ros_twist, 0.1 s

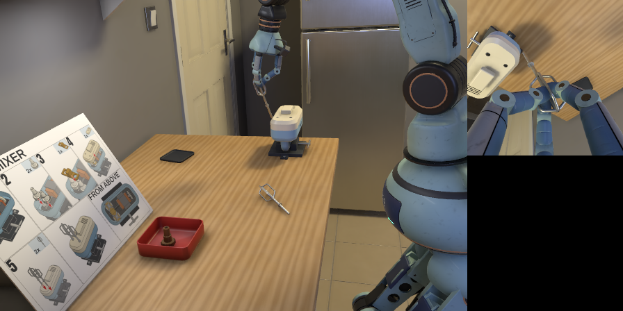R 376 -259 260, 19 -7 -98, 98 7 18, 0, tips 0 -1 142, 6 3 146, -8 3 145. Base. Camera 327 1018 550, 10 -92 -37, -99 -8 -7

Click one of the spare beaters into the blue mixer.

twist: {linear: {x: -0.090, y: -0.119, z: 0.010}, angular: {x: 0.12, y: -0.47, z: -0.43}}
gripper: {position: 0.017}
thumb: {thumb_x: 0.000, thumb_y: 0.000, thumb_z: 0.000}
index: {index_x: 0.002, index_y: -0.002, index_z: -0.009}
middle: {middle_x: 0.000, middle_y: 0.000, middle_z: 0.000}
cmd_vel: {linear: {x: 0.000, y: 0.000}, angular: {z: 0.00}}
